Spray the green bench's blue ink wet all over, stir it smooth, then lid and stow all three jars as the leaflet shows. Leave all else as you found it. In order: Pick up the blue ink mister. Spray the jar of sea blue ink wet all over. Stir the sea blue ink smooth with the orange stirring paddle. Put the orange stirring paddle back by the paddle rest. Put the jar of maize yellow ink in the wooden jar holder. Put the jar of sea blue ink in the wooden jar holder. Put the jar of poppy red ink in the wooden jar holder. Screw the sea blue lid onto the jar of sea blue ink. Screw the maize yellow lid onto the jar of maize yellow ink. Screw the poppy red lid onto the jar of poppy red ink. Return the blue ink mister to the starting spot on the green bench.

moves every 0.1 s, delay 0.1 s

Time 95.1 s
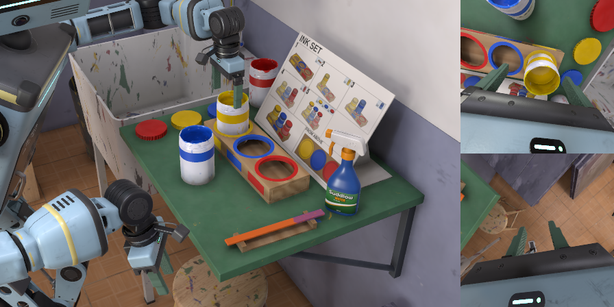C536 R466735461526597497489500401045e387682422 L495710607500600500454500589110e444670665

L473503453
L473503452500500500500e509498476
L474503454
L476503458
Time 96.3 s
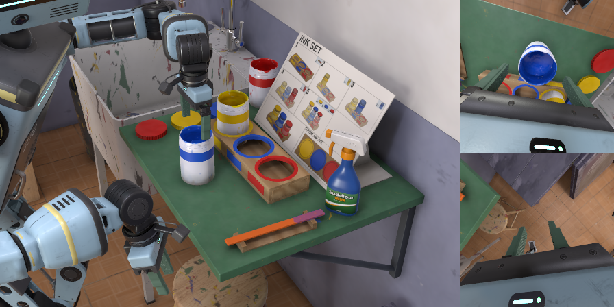C536 R466735461526597497489500401045e387681422 L476712575500600500455500589110e450670647

hold
L501500501
hold
hold
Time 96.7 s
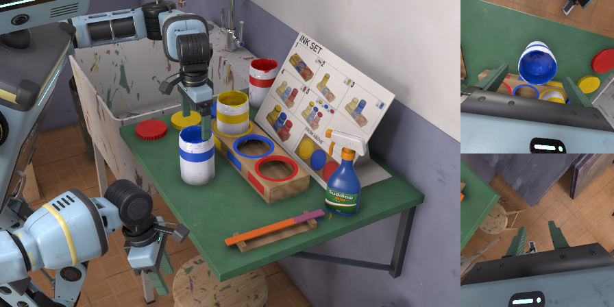C536 R466735461526597497489500401045e387681422 L476712575500600500455500589110e450670647

hold
L500505501
L500511502
L501521503
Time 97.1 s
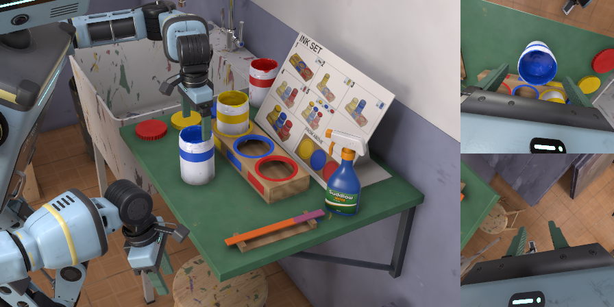C536 R466735461526597497489500401045e387681422 L476714575500600500455500589110e450671647

L501528502
L500531501e499513504
L500528500
L500519500
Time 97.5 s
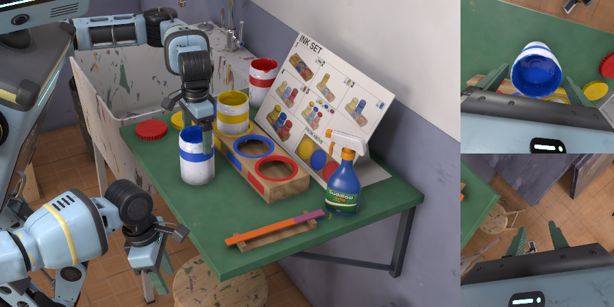C536 R466735461526597497489500401045e387681422 L477725576500600500455500589110e450676648

L499510500
L500503500
hold
hold
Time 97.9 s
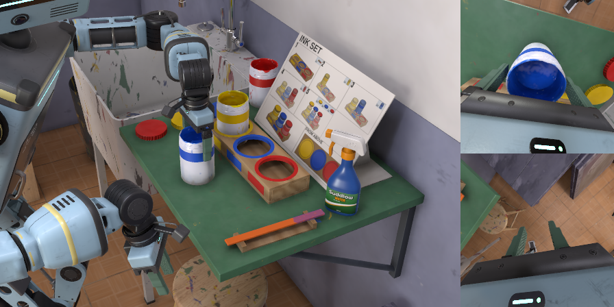C536 R466735461526597497489500401045e387681422 L477729576500600500455500589110e450679649

L500500500500500500460
L500500500500500500460
L500500500500500500460
L500500500500500500460
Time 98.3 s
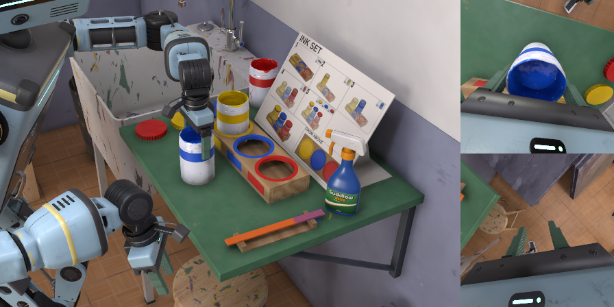C536 R466735461526597497489500401045e387681422 L477729576500600500455500589088e450679649

L500500500500500500490
L500500500500500500490
L500500500500500500490
hold
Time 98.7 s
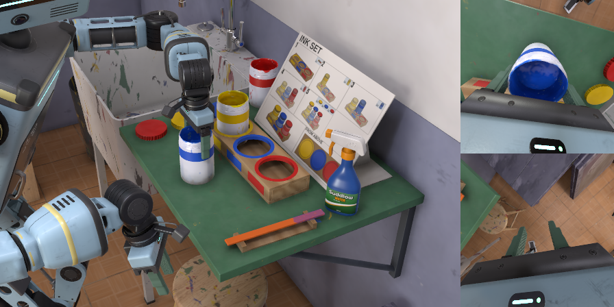C536 R466735461526597497489500401045e387681422 L477729576500600500455500589087e450679649

hold
hold
hold
L500496500
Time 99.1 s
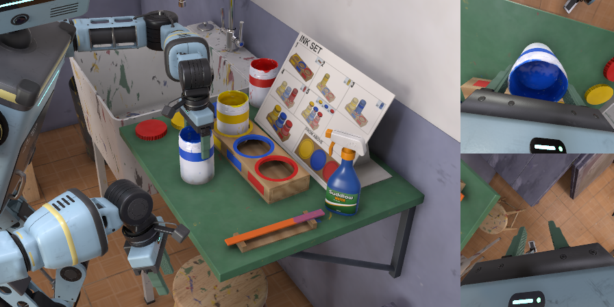C536 R466735461526597497489500401045e387681422 L477729576500600500455500589087e450679649

L500491500
L500479500
L501468500
L505461501500503500500
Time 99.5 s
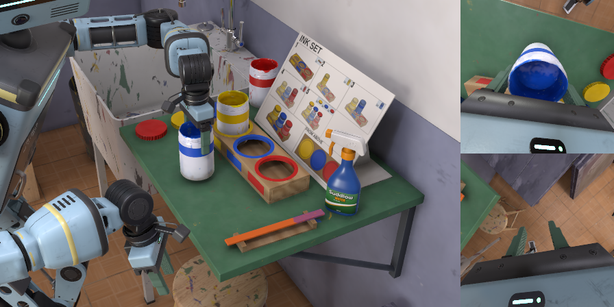C536 R466735461526597497489500401045e387681422 L477724576500600500455500589087e450677649

L510462504500507500500
L521470509500513500500
L532480514500519500500e500488497
L543488519500525500500e500491495
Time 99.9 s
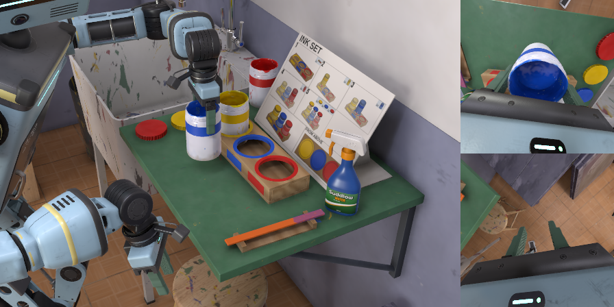C536 R466735461526597497489500401045e387681422 L483710579500600500468500595087e450671647

L549494521499528500500e502495490
L550497521499529500500e502497486
L546501520500528500500e502498482
L536503516500522499500e503499482
